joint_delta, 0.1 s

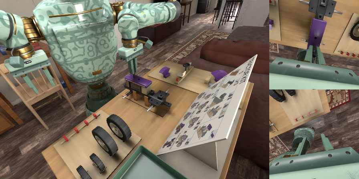R joints 117 60 -97 128 -114 111 22, 386 -241 232, 1 1 -100, 17 -99 0, 47. L joints 100 36 -89 118 127 -111 -43, 416 122 178, 0 0 -100, 33 -94 1, 12. Torso joints 295. Base. Camera 917 -126 498, -71 34 -61, 50 86 -9

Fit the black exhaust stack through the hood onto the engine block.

L494501499502491503500488 B500500500
